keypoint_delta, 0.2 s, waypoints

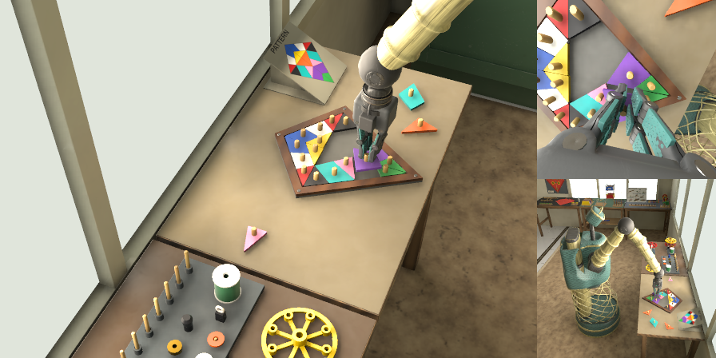R 205 1213 1193, 0 100 0, 87 0 -49, 11. Base. Camera 1281, -1 74 67, 100 2 0

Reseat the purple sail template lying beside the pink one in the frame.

R501513500502500499494501503
